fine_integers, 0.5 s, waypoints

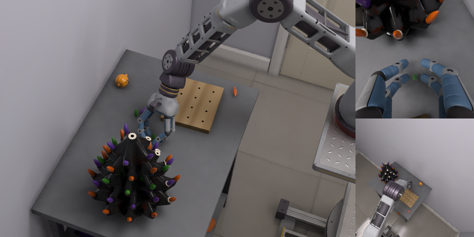R 881 264 38, 10 57 -82, 99 -17 0, 24, tips 18 -20 147, 18 20 147, -18 20 147, -18 -20 147. Camera 486 1271 1545, 18 -58 -79, -93 -35 4
88144,26392,3816,-20431,-17173,-6452,2392,1842,-1998,14693,1842,1994,14678,-1842,2003,14663,-1842,-1978,14668

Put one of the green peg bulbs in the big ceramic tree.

88149,26477,3797,-20431,-17174,-6458,1309,1842,-1362,14693,1842,1478,14677,-1842,1487,14662,-1842,-1459,14668
